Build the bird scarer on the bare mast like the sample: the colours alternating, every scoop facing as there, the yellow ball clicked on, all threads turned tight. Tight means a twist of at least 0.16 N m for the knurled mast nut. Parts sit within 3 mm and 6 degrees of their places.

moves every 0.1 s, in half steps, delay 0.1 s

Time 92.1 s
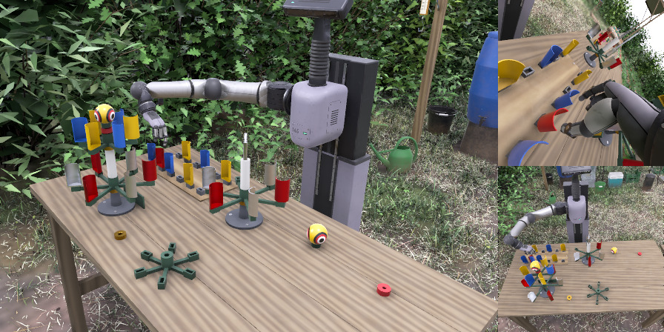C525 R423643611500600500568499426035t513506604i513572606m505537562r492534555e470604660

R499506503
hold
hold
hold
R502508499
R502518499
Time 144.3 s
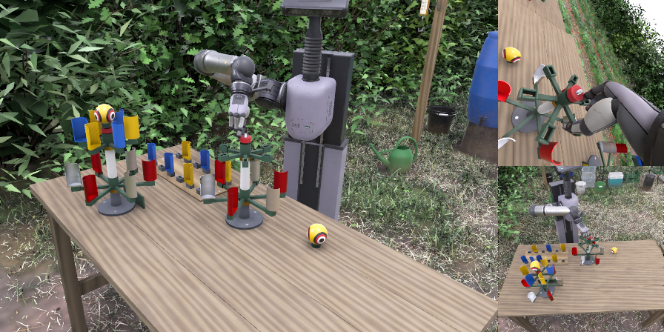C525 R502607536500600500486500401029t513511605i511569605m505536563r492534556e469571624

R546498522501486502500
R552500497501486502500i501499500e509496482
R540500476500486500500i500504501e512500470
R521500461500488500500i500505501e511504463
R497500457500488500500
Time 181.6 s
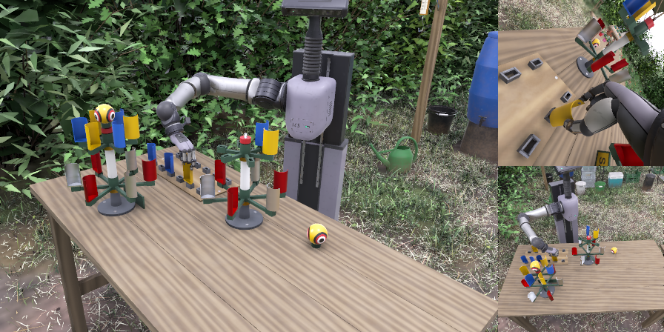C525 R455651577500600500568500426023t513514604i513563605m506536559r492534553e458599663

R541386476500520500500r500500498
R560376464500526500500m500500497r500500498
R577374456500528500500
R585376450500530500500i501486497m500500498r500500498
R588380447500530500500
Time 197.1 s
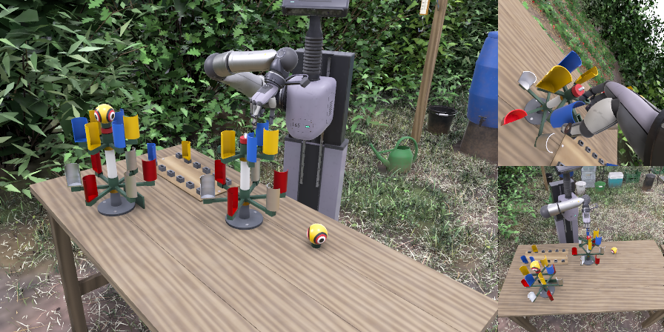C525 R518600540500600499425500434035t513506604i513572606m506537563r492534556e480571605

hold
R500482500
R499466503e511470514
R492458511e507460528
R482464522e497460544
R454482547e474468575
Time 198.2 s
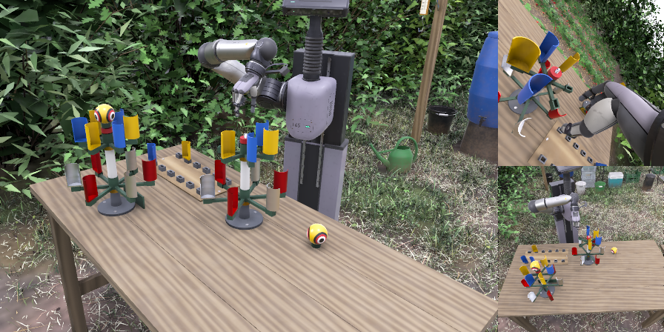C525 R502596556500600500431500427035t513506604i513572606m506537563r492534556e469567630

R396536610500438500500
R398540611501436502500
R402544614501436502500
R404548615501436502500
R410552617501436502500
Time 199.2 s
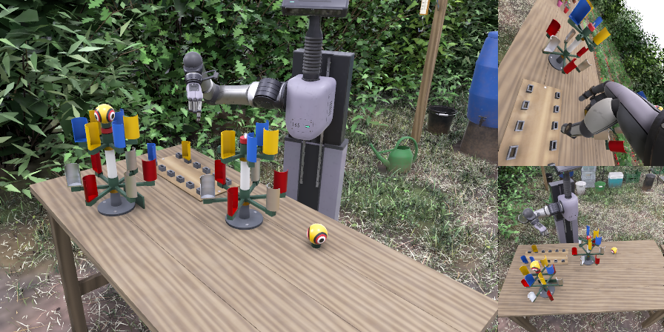C525 R460616606500600499518499402035t513506604i513572606m506537563r492534556e469617685

R436588611503434501500
R442596601503436501500e529514528
R456598579503446501500e523490529
R469590555501460502500e517482525
R483568530
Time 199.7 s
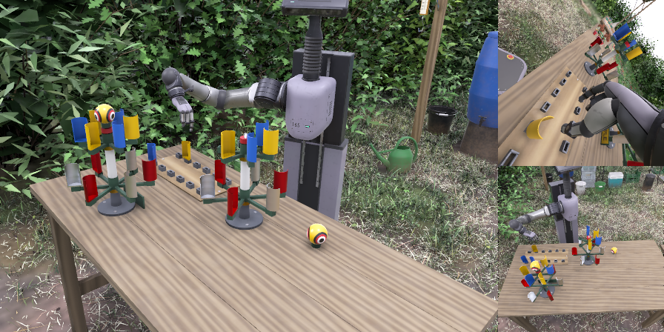C525 R447635629501600499560499420035t513506604i513572606m506537563r492534556e477623692

R494546514501490502500
R497524504
hold
hold
hold
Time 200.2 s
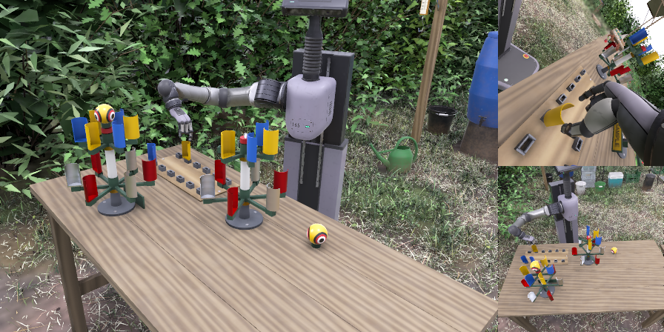C525 R444646633500600500568500426035t513506604i513572606m506537563r492534556e479622695

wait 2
R503508496
R503520496
R503532496
R501536497t500504500i500497500
R501530497t500505500i500496500
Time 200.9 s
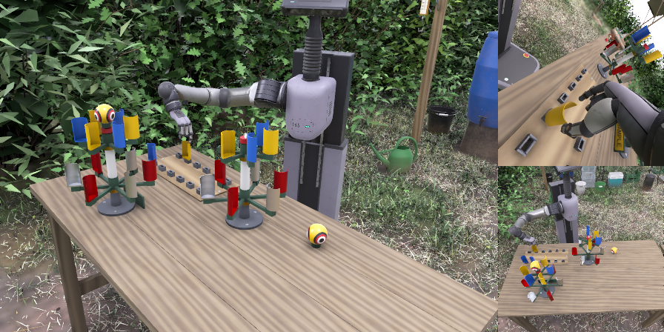C525 R444649633500600500567500426035t513506604i513572606m506537563r492534556e480623695

R501522497t500505500i500496500
Rt500505500i500496500
R502504499t500504500i500495500
Rt500504500i500495500
Rt500499500i500499500
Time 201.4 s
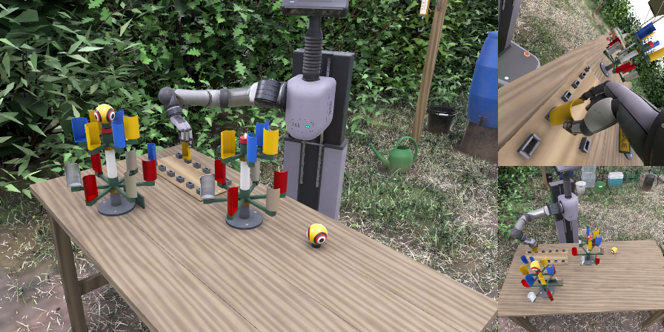C525 R444653633500600500567500426026t513513604i513566606m506537563r492534556e480623696

Rt500505499i500495499m500500499r500500499
R502496499t501511498i501490498m500500497r500500498
R502482499t501515497i502486497r500500497
R503466496t501514498m500500497
R508448485t500515498i501486498m500500497r500500498
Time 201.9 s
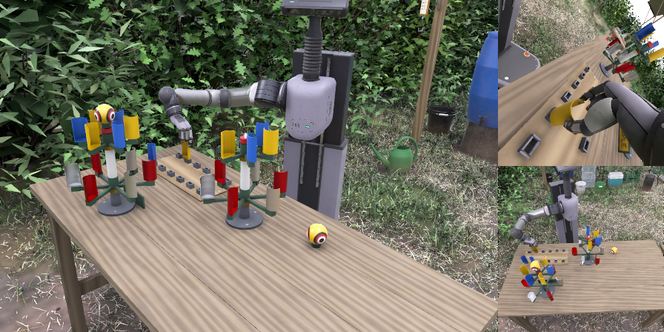C525 R444652633500600500567500426023t513514604i513564605m506537560r492534553e480623696

R517434472r500500498
R533422444500508500500t501515498m500500497r500500498
R548414421500516500500i501485497r500500498
R559410402500522500500
R565410395500524500500i502485497m500500498r500500498
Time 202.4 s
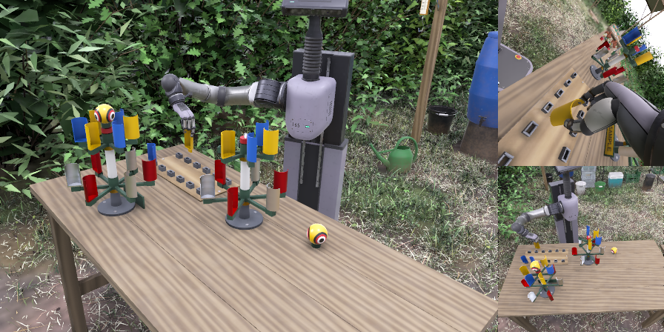C525 R450637623500600500563500422023t513515605i512564605m506537556r492534550e477620693

R568412392500524500500
R569416391499524498500
R570420388499524498500m500501498r500501499
R572424387499524498500
R574428387500524500500
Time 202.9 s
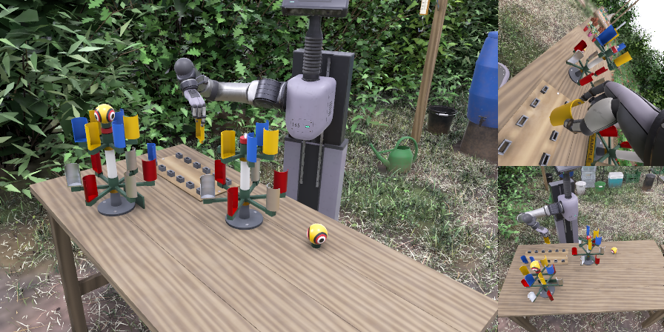C525 R464618600500600501548501413024t513514605i513564605m506537553r492534548e467611683

R576430386500526500500r500501499
R576432386498526501500
R578434385497526499500
R578436385497524499500
R579440384499522498500
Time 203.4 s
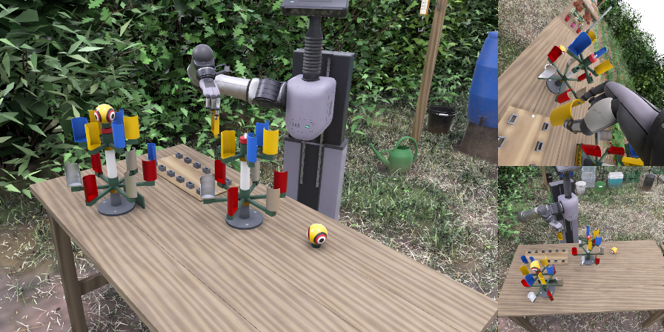C525 R480604575500600501531501405024t513514605i513564605m506538553r492536547e459595663

R579442382500516500500
R578448385498510501500
R570462397
R559476416
R541492442
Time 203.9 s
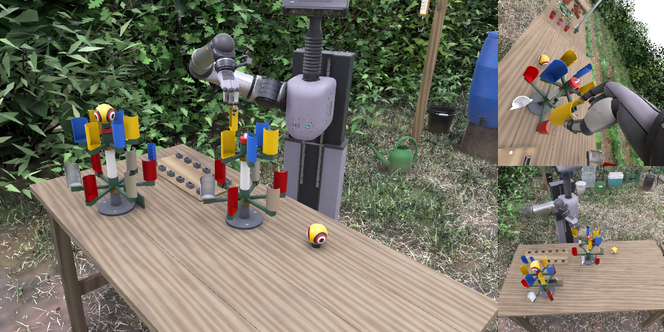C525 R496593551500600501522501403024t513514605i513564605m506538553r492536547e462578638

R526504465
R512508483
hold
hold
hold
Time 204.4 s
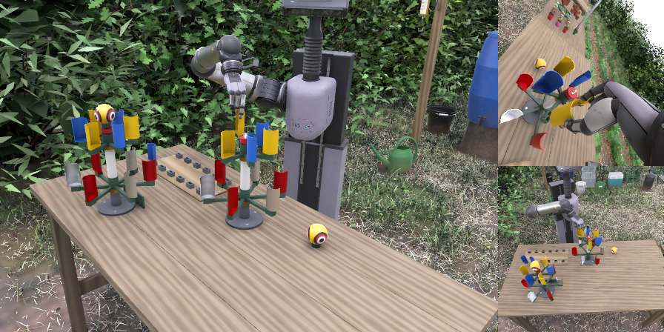C525 R500593545500600500522500403024t513514605i513564605m506538553r492536547e465575631

R504506503501502497500
R503516505502502495500
R502526504
R501530502e492518502
R503528501
R504522500500502500500
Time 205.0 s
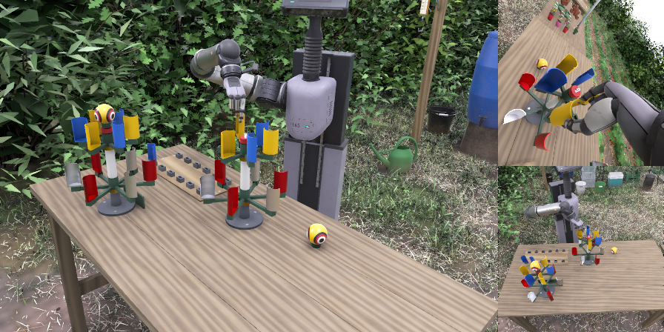C525 R500597545502600501522500402024t513514605i513564605m506538553r492536547e464576632

R510512502500512500500
R520504504500526500500
R529498506500542500500
R538498504500556500500
R545498501500566500500e526458476
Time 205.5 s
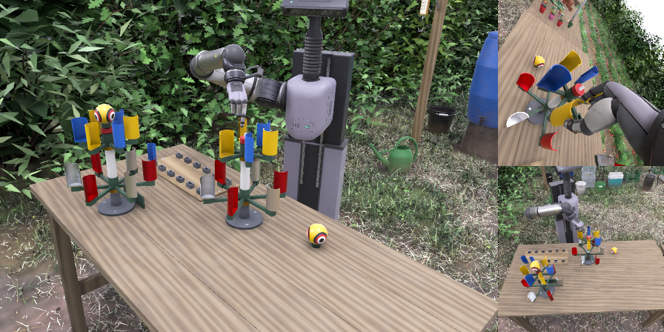C525 R503600546503600501509501400024t513514605i513564605m506538553r492536547e464576632

R549498496500572500500e537452462
R548498490500576500500e548446452
R547500486500576500500e558444445
R545498483500574500500e563448443
R540498481498568501500t501511498i501489498e566456444
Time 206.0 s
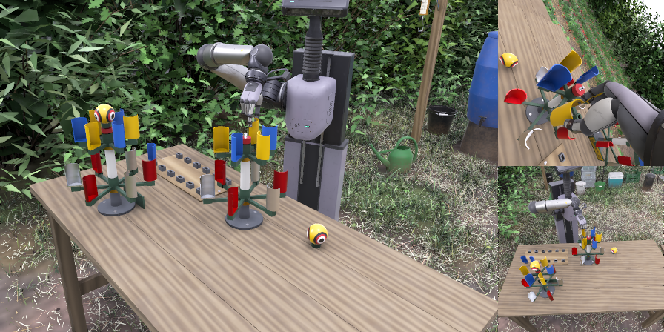C525 R512600545503600500458501409024t513514605i513564605m506538553r492536547e472565624

R532498480498558501500t500504500i500496500e561466451
R525500483498546501500t500499500i500501500e550476460
R515500490500528500500t500498500i500502500
R509500496500514500500t500497500i500503500
Rt500496500i500504500
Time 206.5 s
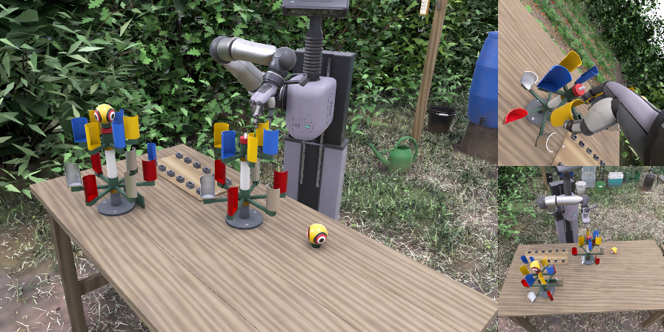C525 R518600541502600499425500434027t513513605i512566605m506538553r492536547e484558614

Rt500494500i500506500m500499504r500499504
Rm500500505
Rt500497500m500500506r500499505
Rm500500505r500499505
Rm499499504
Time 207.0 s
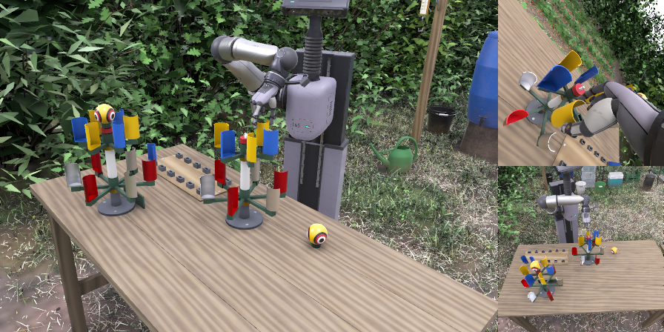C525 R518600541502600499424501435035t512507605i512572605m506537557r492534551e485558614

Rm499499503
R500488500
R501470502m500500501
R498460505
R491460513
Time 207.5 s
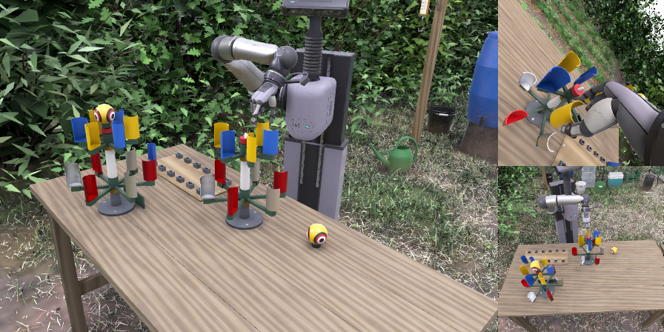C525 R518598541502600499424501435035t512506605i512572605m505536562r492534555e485557614

R469476533500498500500
R441494557500496500500e444518563
R415514581500482500500e412544594
R398526598500464500500e396572621
R392536603501448502500e398598643
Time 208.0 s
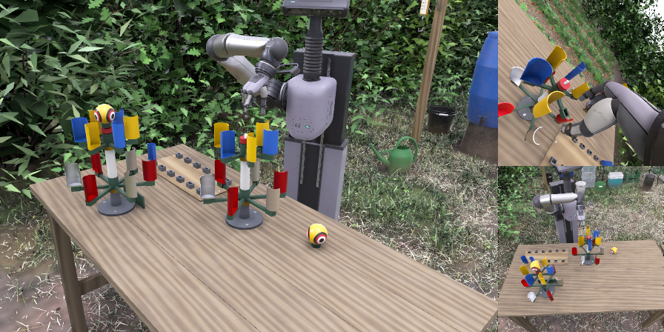C525 R510594549502600498426500432036t512506605i512572605m505536562r492534555e477559624

R390542604501442502500e413622651
R390546600503440501500
R389548596503440501500
R386550595501440502500
R385550593501440502500
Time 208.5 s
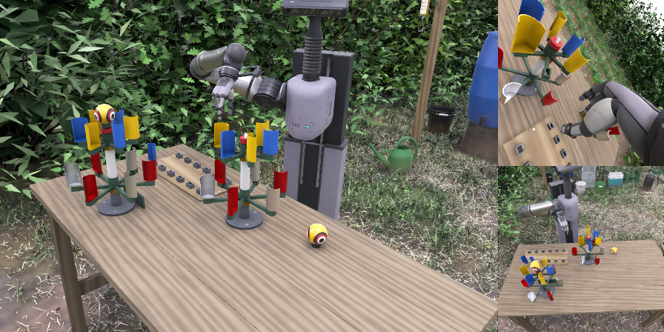C525 R485603571502600500460501408036t512506605i512572605m505536562r492534555e460584655

R384552591501438502500
R383554588501438502500
R382554586501438502500
R379554585501438502500
R381556584501438502500
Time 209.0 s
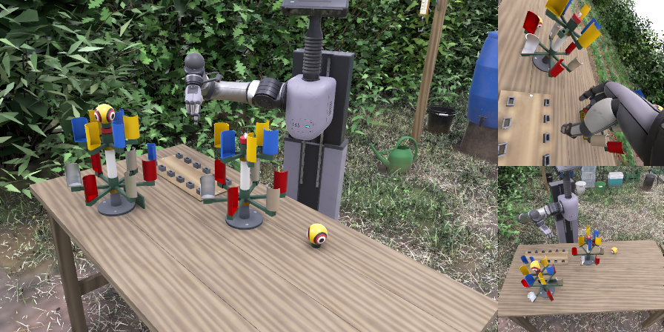C525 R460615591502600500504500400036t512506605i512572605m505536562r492534555e463609676

R381556584499438503500
R383558583499438503500
R383560583500438504500
R383564581500444504500
R386568577499450503500
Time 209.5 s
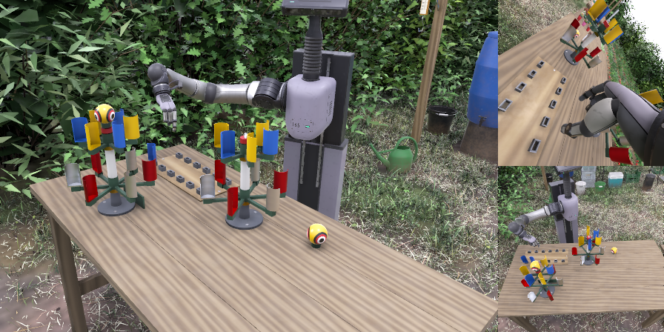C525 R434627609502600500548499412036t512506605i512572605m505536562r492534555e465613678

R400568568501464502500
R417566558
R444556540
R467542523
R485526510
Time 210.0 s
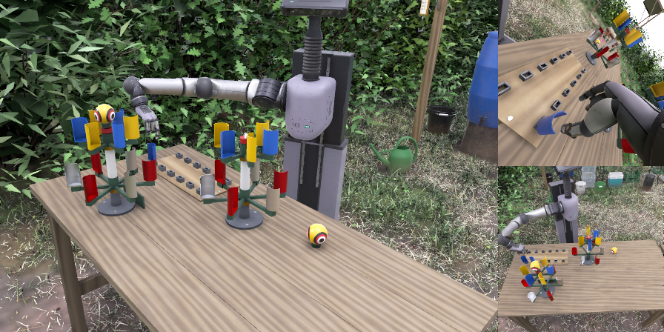C525 R413642623502600500567499426036t512506605i512572605m505536562r492534555e461605670

hold
hold
hold
R504500500
R504508498499500503500
R504520498t500503500i500496500
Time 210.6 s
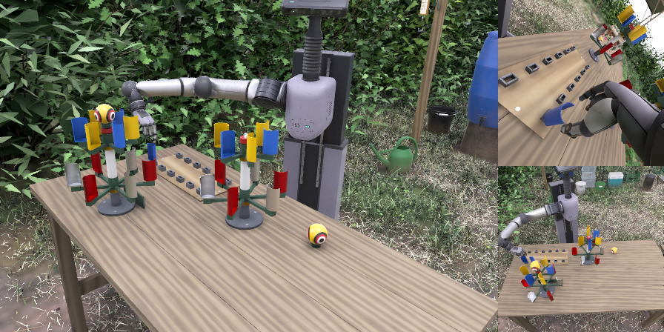C525 R411646625500600500567500426036t512506605i512572605m505536562r492534555e460604669

R502530499t500504500
R502536499i500496500
R502532499t500504500i500495500
R502522499t500504500i500495500
Ri500495500
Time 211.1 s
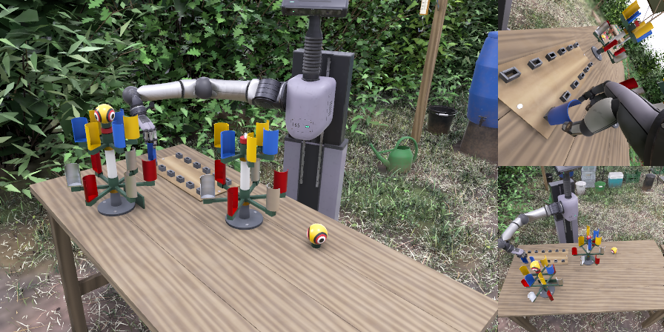C525 R411652624500600500567500426029t512510605i512568605m505536562r492534555e460605670

Rt500504500i500494500
Rt500502500i500497500
R502500499t501507499i501492499m500500499r500500499
Rt501513498i502487497m500500497r500500497
R502498499t501514498i502486497
R503484501t501516498i502484497m500500497
R504466498i501485497m500500497r500500498
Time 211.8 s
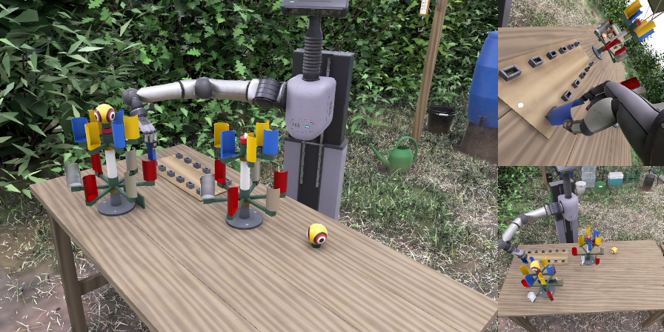C525 R411653624499600500567500426024t513513605i513563605m505536560r492534553e460605669

R513448489t501516497r500500498
R526434476500504500500m500500497r500500498
R552426455500510500500
R573418436500514500500m500500498r500500498
R589416422500518500500m500500498
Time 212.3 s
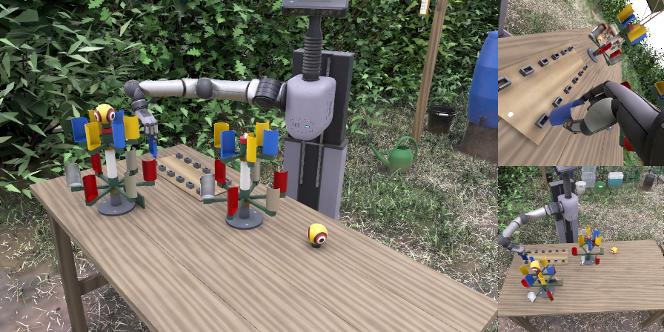C525 R415643621499600500566500425024t513513605i512563605m505536556r492534550e461606672

R594416415500518500500
R598420413500520500500m500501498r500501499
R600422412499520498500
R603426410499520498500
R604428408499520498500t500515497r499501499
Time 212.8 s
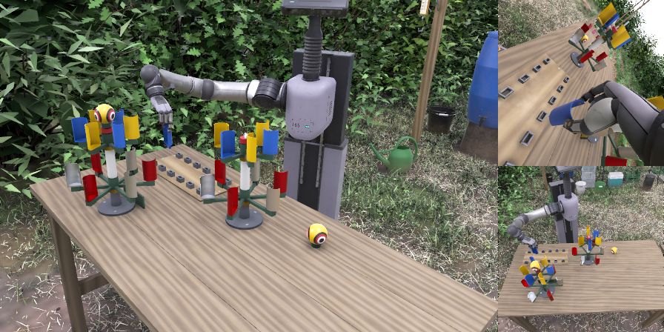C525 R434625603499600500555501416024t513513605i512563605m505537553r492534548e462608674

R604432408499520498500
R604434408499520498500
R607436408499518498500
R607438408500518500500
R609440408500518500500
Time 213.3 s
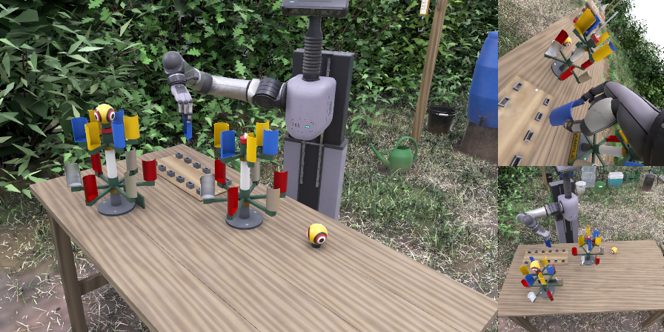C525 R456611583499600501542501409024t512513604i512563605m505537553r491535547e460599667

R608442406499520498500
R610444405497520499500
R610448405497520499500e515420420
R610450407498518501500e524420411
R609456408499516498500e532424409
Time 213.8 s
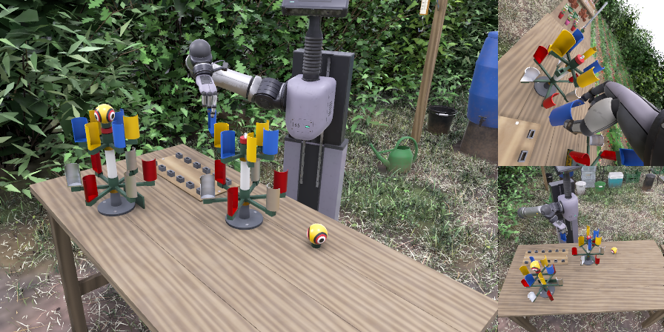C525 R479598563499600501529501404024t512513604i512563605m505537553r491535547e460581652

R598466417499512498500e535434416
R582480431e531452432
R555494453
R533506473
R514508489
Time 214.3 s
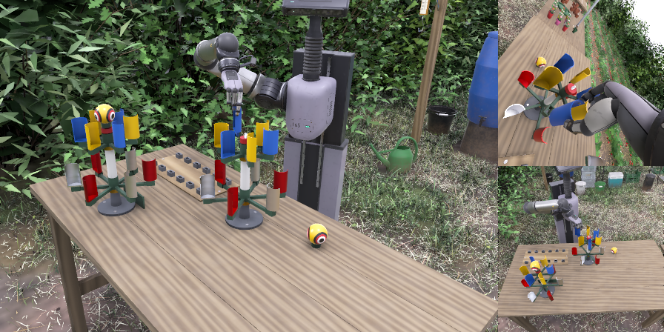C525 R499592546500600501521501402024t512513604i512563605m505537553r491535547e467568635

hold
hold
hold
R504508500500498500500
R504516500500496500500
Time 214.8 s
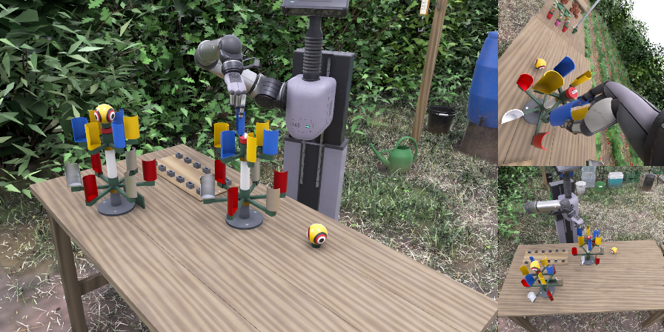C525 R500593545500600500521500402024t512513604i512563605m505537553r491535547e467568634

R504526498
R502530499
R502528499
R504522500501502502500
R512512503500516500500
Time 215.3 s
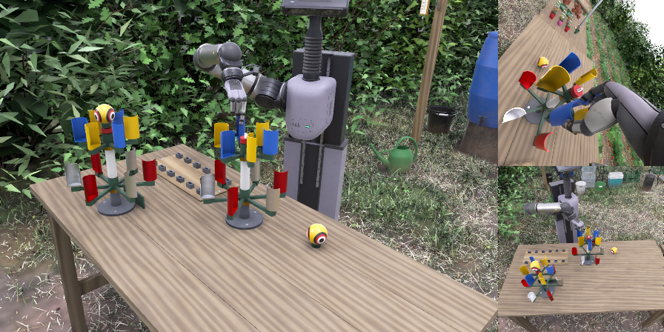C525 R501599545500600501523501403024t512513604i512563605m505537553r491535547e466570634

R524506504500534500500
R536500505500552500500
R544498503500564500500e534452488
R542498500500564500500e540452481
R536500496498556501500e541458478
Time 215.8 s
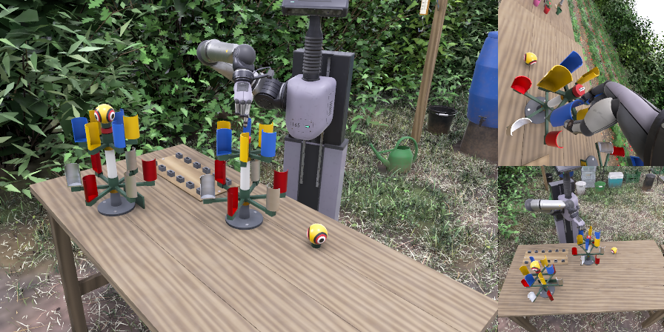C525 R506600546500600501492501400024t512513604i512563605m505537553r491535547e470564634

R522500496498536501500
R513500498
hold
hold
hold
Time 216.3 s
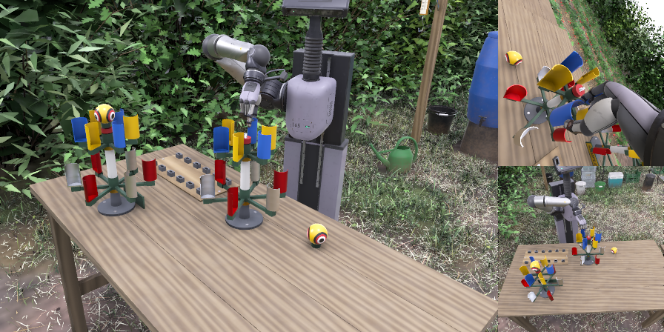C525 R510600545500600500471500404024t512513604i512563605m505537553r491535547e475559631

Rt501508499i501492499
Rt499500500i500499500
Rt500499500i500502500
Rt500497500i500503500
Rt500497500i500504500
Rt500494500i500507500m500499502r500499502
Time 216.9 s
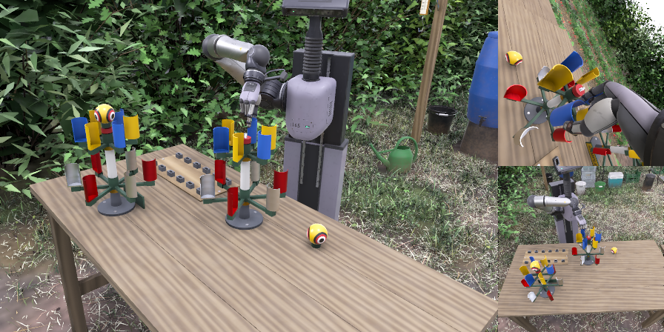C525 R510600545500600500472500404028t512511604i512566605m505537553r491535547e475559631

Rt500496500m500500505r500499504
Rt501497500m500500505r501498505
R502496499t501499500m500500505r501499505
R503482501t501500500m500500505r500500504
R504464500t500496500i500504500
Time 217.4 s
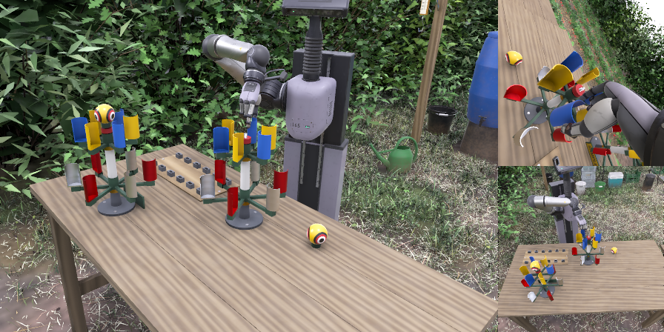C525 R510600545500600500472500404035t512506604i512572605m505537559r492533553e475559631

R513454494t500492500i500509500r500500502
R526452485m500500501
R558464468
R588478448500502500500e563468432
R613498430500504500500e581472410
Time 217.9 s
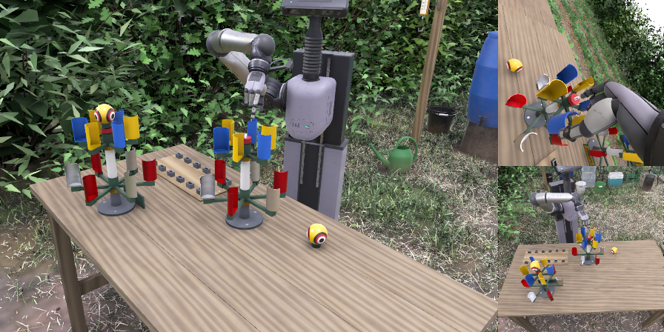C525 R515592542500600500472500404048t512499604i512581605m505537562r492534555e479555629

R624514420500506500500e594480401
R620536413500508500500e600494399
R609552409500508500500e600510399
R594570406500508500500e594528401
R581582401497506499500e590544406
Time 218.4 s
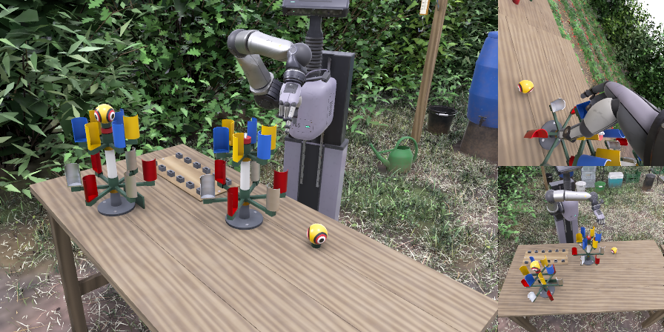C525 R540597524500600501467501406048t512498604i512581605m505537562r492534555e499552608

R568594403497506499500e584558411
R557604406497506499500e579572415
R547614413498508501500e574582424
R540624421498508501500e569592431
R533632435498508501500
